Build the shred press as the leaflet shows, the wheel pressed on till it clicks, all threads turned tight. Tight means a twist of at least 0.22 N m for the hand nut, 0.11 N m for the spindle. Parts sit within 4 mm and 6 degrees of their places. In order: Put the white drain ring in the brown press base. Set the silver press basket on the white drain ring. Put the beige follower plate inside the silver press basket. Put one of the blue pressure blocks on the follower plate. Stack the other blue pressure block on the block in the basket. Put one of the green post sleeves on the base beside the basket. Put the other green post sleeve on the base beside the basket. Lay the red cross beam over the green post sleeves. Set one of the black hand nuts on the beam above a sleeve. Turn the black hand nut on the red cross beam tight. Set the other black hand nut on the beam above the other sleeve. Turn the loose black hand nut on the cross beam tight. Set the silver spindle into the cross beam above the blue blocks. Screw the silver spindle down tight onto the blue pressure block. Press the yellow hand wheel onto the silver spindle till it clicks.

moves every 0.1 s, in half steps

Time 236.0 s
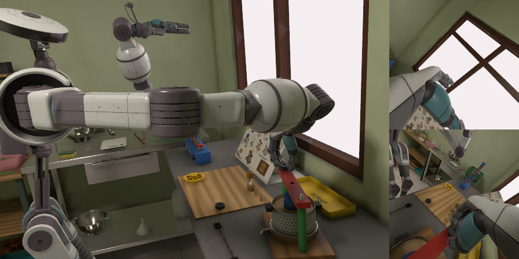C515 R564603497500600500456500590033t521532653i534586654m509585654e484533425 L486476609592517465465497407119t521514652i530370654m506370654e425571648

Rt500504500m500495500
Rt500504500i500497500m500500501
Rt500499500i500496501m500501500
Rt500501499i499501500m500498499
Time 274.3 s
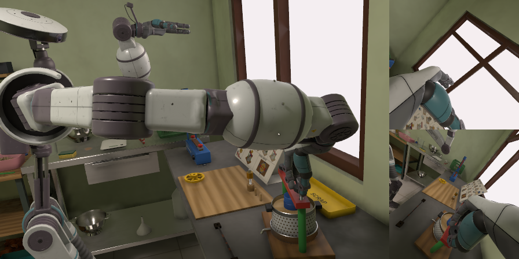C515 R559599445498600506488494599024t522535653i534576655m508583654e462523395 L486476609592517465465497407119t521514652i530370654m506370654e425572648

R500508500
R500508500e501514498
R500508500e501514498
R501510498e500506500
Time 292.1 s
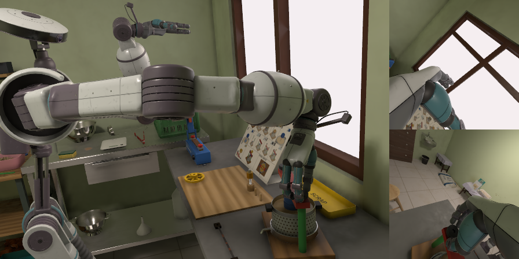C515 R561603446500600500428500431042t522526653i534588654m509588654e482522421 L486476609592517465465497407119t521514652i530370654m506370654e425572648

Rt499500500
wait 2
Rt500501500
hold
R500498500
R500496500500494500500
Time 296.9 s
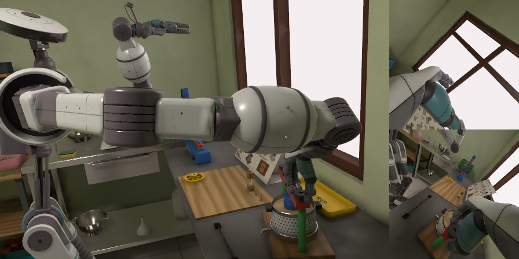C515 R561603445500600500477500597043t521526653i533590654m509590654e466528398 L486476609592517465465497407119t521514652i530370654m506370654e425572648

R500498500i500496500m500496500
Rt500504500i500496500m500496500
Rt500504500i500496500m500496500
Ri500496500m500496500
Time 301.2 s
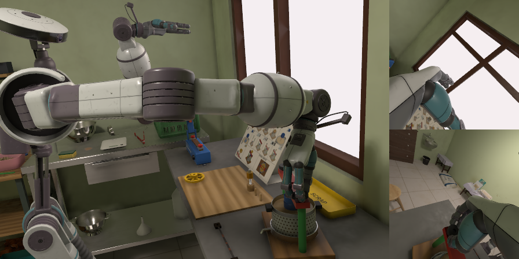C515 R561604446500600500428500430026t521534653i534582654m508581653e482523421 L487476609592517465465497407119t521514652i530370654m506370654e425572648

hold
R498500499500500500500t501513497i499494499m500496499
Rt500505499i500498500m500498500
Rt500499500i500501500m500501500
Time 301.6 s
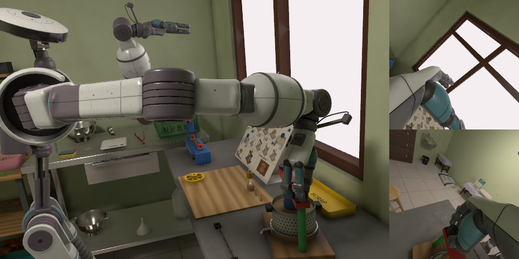C515 R561603446500600499428500430028t521533653i534582655m508581654e482523421 L486476609592517465465497407119t521514652i530370654m506370654e425572648

R498500499
Ri500501500
Rt500500499i500501500m500501500
Rt500498500i500503500m500503500
Rt500495500i500506500m500506500
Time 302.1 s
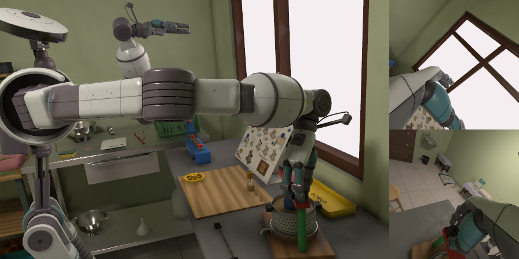C515 R561604445500600500428500430032t521531653i534584654m508583653e482523421 L486476609592517465465497407119t521514652i530370654m506370654e425572648

Rt500494500m500506500
Rt500496500m500505501
Ri500502500
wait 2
R500498500m501500500
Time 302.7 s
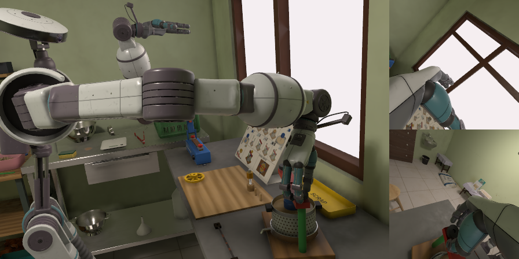C515 R561604445500600500428500430043t521526653i534590654m508589654e482523421 L486476609592517465465497407119t521514652i530370654m506370654e425572648

R500494500500496500500
R500494500500472500500
R500494500500442500500
R498496499500416500500e469478454
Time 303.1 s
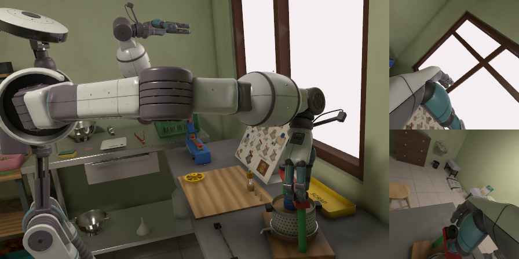C515 R561603446500600500439500421043t521525653i534590654m509589654e480522417 L487476609592517465465497407119t521514652i530370654m506370654e425572648

R498496499501400498500
R498498499501394498500
R498500499499394497500e438494422
R498500499499392497500
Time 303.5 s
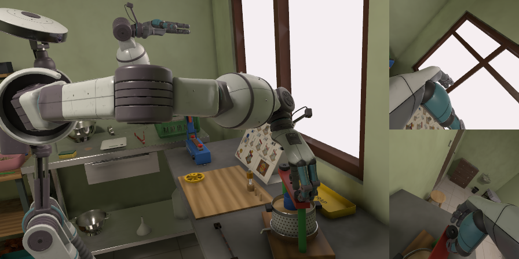C515 R561602445499600500518500402044t521525653i534590654m509589654e469519403 L486476609592516464464497407119t521514652i530370654m506370654e425572648

R498500499501392498500
R498500499501392498500e413520415
R499498497503394499500
R497498497503402499500
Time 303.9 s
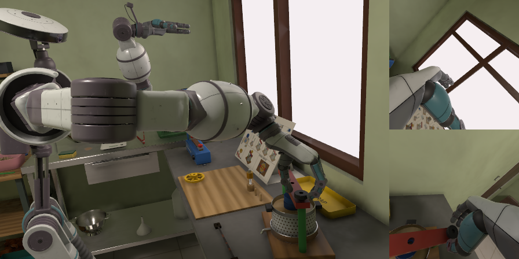C515 R561602446499600499578500437044t521525653i534590654m509589654e453523387 L486476609592516464464497407119t521514652i530370654m506370654e425572648

R499500497503410499500
R501502498503416499500
R503500499503426499500
R501500496503432499500
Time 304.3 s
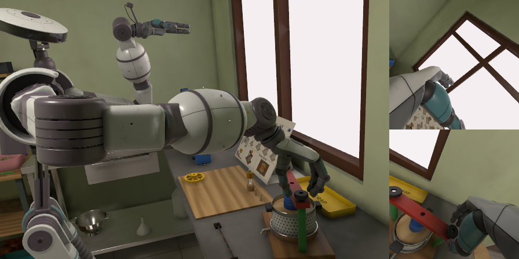C515 R560602446499600498600501504044t521526653i534590654m509589654e442527379 L486476609592517464464497407119t521514652i530370654m506370654e425572648

R501502496503436499500
R501502496504438499500
R501500498504440501500
R503502497502442501500e516490510
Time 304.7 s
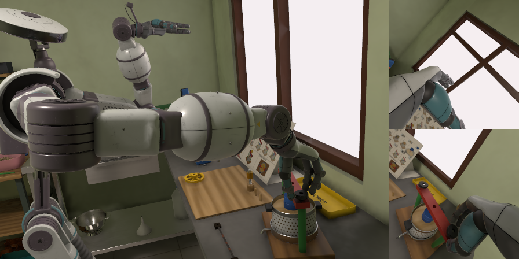C515 R560602445500600499587501549044t521526653i534590654m509589654e440528378 L486476609592517465465497407119t521514652i530370654m506370654e425572648

R503502499502442501500
R504500499502440501500
R501504498500438500500
R502502501500434500500
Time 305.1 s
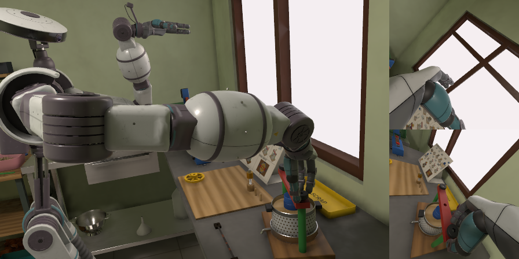C515 R560603445500600499557500582044t521526653i534590654m509589654e446526381 L486476609592517465465497407119t521514652i530370654m506370654e425572648

R502502501501426503500
R502504501501420503500
R504504501499418502500
R503504503497422501500
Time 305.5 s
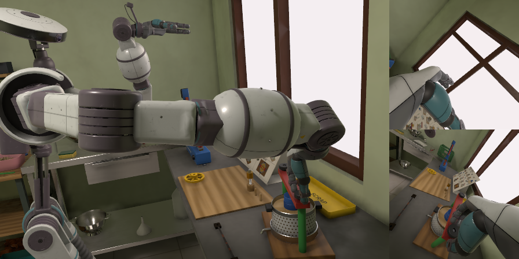C515 R560603445501600501510499600043t521526653i534590654m509589654e459527392 L486476609592517465465497406119t521514652i530370654m506370654e425572648

R501502503499444504500
R500502500499474504500
hold
hold
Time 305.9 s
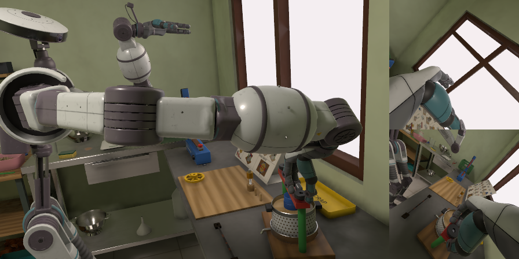C515 R561604445500600501476499597043t521526653i534590654m509589654e466528399 L487476609592517465465497407119t521514652i530370654m506370654e425571648

hold
R500500500
Rt500501500i500499500m500498500
Rt500504500i500496500m500495500
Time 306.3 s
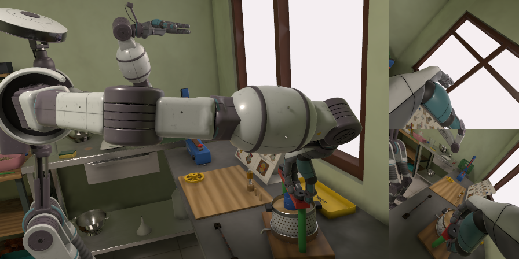C515 R561604445500600500477500597043t521526653i534590654m509589654e466528399 L486476609592517465465497407119t521514652i530370654m506370654e425572648

R500498500
Rt500504500i500496500m500495500
Rt500503500i500496500m500495500
Rt500503500i500496500m499500500
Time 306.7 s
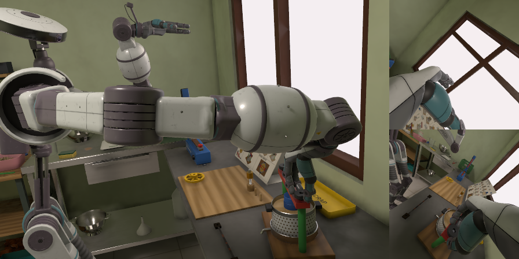C515 R561603445500600500477500597034t521530653i534585654m509584655e466528399 L486476609592516465465497407119t521514652i530370654m506370654e425572648

Rt500503500i500496500
Rt500503500i500496500
Rt500503500i500501500
Rt500503500
Ri499497499m500498499
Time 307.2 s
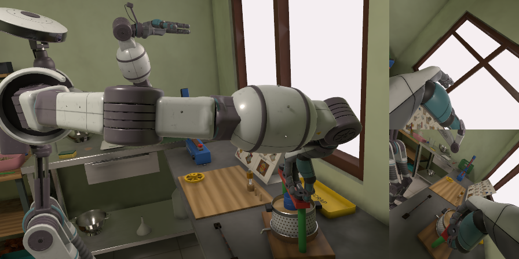C515 R561603445500600500477500597030t521534653i534584655m508585655e466528399 L486476609592517465465497407119t521514652i530370654m506370654e425572648

Rt501505499i499494499m500496499
Rt501505499i499493499
Rt501507498m500496499
Rt501509498i499494499m500496499
Rt501510497i499494498m500495498
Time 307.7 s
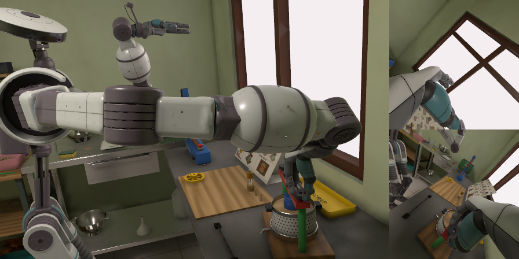C515 R561603445500600500477500597027t521535653i534581655m508583654e466528399 L486476609592517465465497407119t521514652i530370654m506370654e425572648

R500500500500508500500t501511497i499492498m500494498
R500500500500534500500e470492469
R499498497500562500500t501512497
R499496497501578498500t501514497i499491498m500494498
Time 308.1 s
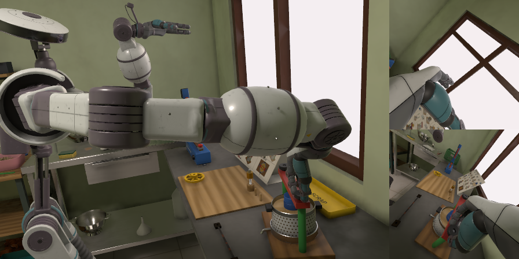C515 R561604445499600499508501600026t521535652i534581655m509582654e460527393 L486476609592517465465497407119t521514652i530370654m506370654e425572648

R499496497501584498500t502515497m500493498
R499498497503580499500t502516496i498490497
R500498500503572497500
R500498500501566498500e452498467
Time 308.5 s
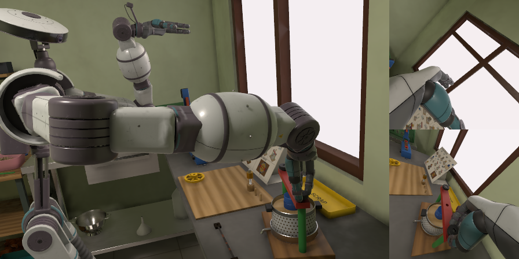C515 R560604445499600500555501583025t521536653i534581655m509583654e447528382 L486476609592516465464497407119t521514652i530370654m506370654e425571648

R501498498501564498500
R501498498501562498500
R500498500501560498500
R500498500501558498500
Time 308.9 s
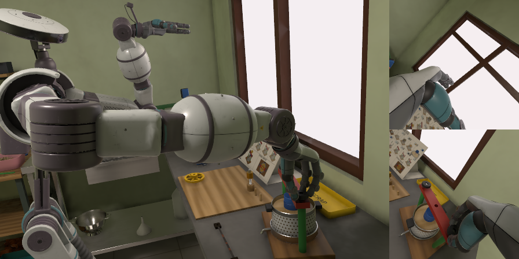C515 R560604445499600500589501545025t521536653i534581655m509582654e441528378 L486476609592516465465497407119t521514652i530370654m506370654e426571648

R500498500500560500500
R500498500500564500500
R501496498499566497500
R501496498499568497500
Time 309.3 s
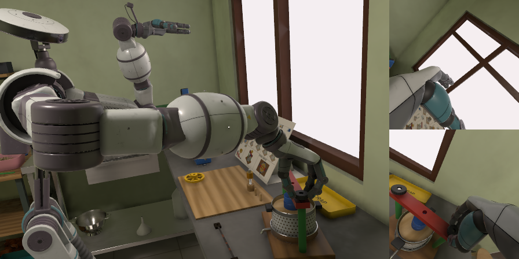C515 R560604446500600500600500499026t522535653i534581655m509582654e441528378 L486476609592517465465497407119t521514652i530370654m506370654e426571648

R500496500500576500500
R500498500500584500500
R502498501500592500500
R500498500499602502500e581480566
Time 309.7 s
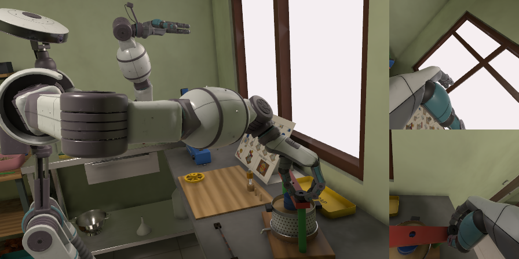C515 R561604446500600501584501446026t522535653i534581654m509582654e451527385 L486476609592517465465497407119t521514652i530370654m506370654e426571648

R500498500499606502500
R502498501497608501500e587482585
R500498500497608503500e582482587
R500498500499608504500
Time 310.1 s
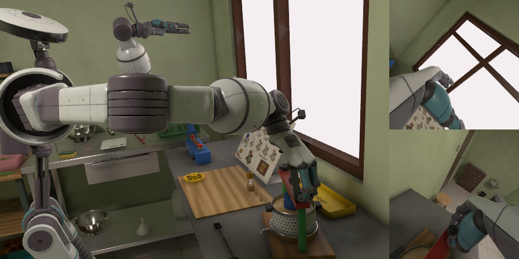C515 R561604446501600501510501401026t521535653i534580654m509581654e468523401 L487476609592517465465497406119t521514652i530370654m506370654e425571648

R500498500499608502500e563502581
R499500497499606502500
R498500499499596502500e544510563
R498502499501582503500e534492554
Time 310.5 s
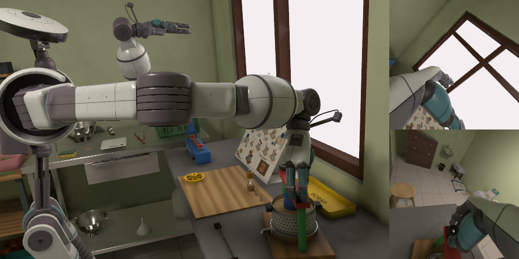C515 R561604446501600500440500420025t521535653i534580654m509581654e479524416 L487476609592517465465497406119t521514652i530370654m506370654e425571648

R498502499501550503500e521482537
R498500499499518502500
hold
R498502499500500500500
hold
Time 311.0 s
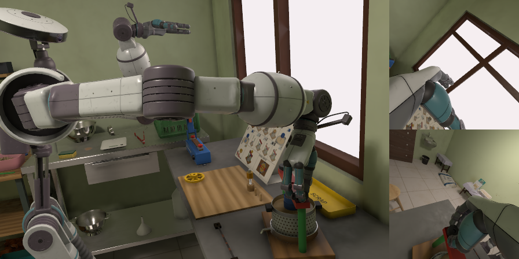C515 R561604445500600500428500431025t521534653i534580654m509581654e482522421 L487476609592517465465497407119t521514652i530370654m506370654e425572648

Rt502514496i499493498m500496498
R498500499t501506499i500497500m500498500
Rt500499500i500501500m500501500
hold
R500500500i499501500m500501500
Rt500500499i500501500m500501500
Rt500499500i500503500m500503500
Rt500494500i500508500m500507500
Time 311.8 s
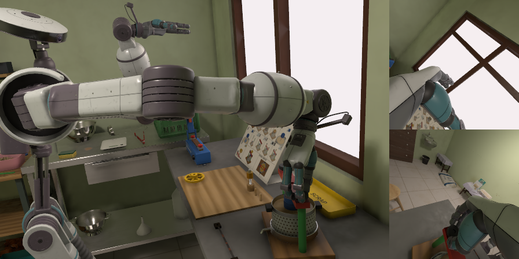C515 R561604445500600500428500430032t521531653i534583654m508584654e482522421 L486476609592517465465497407119t521514652i530370654m506370654e425572648

Rt500493500i500508500m500507500
Rt501495500i500505500m500504500
Rt501499500
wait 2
R500498500
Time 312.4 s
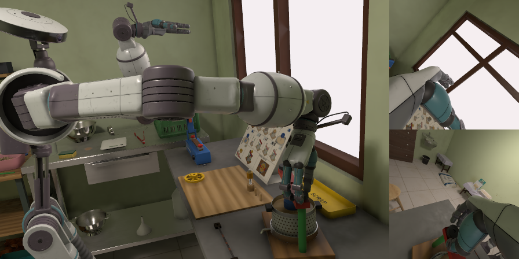C515 R561604445500600500428500430043t521526653i534590655m509590654e482522421 L486476609592517465465497407119t521514652i530370654m506370654e425572648

R500496500500498500500
R500494500500474500500
R500494500500444500500
R498494499500418500500e471480454
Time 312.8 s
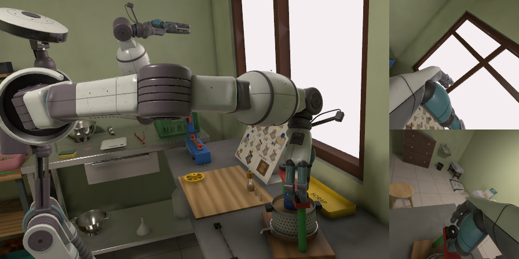C515 R561603445500600500451500413043t521526653i534590655m509590654e480521418 L487476609592517465464497407119t521514652i530370654m506370654e425572648

R498496499500402500500
R496498499499396497500e448488429
R498498499499394497500
R498498499501392498500
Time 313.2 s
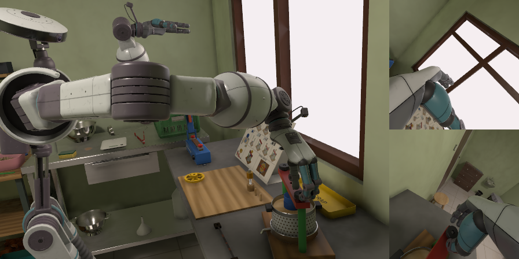C515 R561602446500600500516500401043t522526653i534590655m509590654e470518404 L486475609592516464464497407119t521514652i530370654m506370654e425571648

R496504499500392500500e421514414
R499502497501392498500
R500498500503394499500
R497500497503400499500
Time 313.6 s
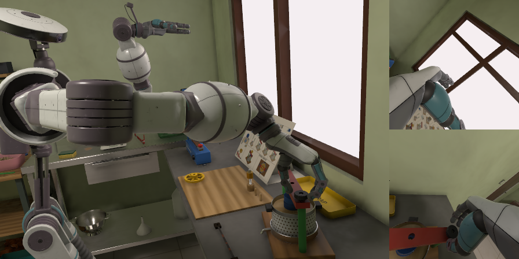C515 R561603446498600499582501443043t522526653i534590655m509590654e453522387 L486476609592516464464497407119t521514652i530370654m506370654e425572648

R499500497503408497500
R499500496503416497500
R501500496503426499500
R501500496504434499500
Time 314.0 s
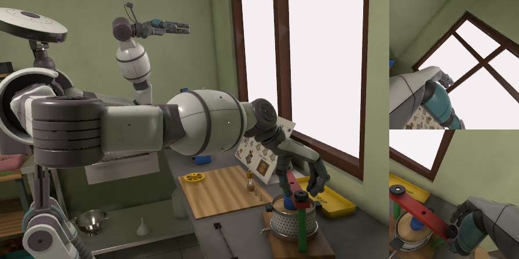C515 R560602445500600498600500510043t522526653i534590655m509590654e442527379 L486476609592516465464497407119t521514652i530370654m506370654e425572648

R501502498504436501500
R501502496502438501500
R503500497502440501500e504494501
R503502497502442501500
